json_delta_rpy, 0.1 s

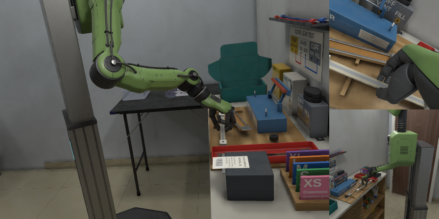R 349 -374 899, 7 8 -99, 77 -64 0, 12, tips 15 33 124, 24 58 126, 6 61 125, -10 40 62. Base. Camera -188 -1217 1317, 34 89 -31, 91 -39 -12

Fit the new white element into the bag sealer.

{"arm": {"position": {"x": 12.6, "y": 4.1, "z": 10.4}, "rotation": {"roll": -0.4, "pitch": 0.0, "yaw": 0.5}, "grip": 0.00, "ring": {"ring_x": 0.0, "ring_y": 0.0, "ring_z": -1.5}}}
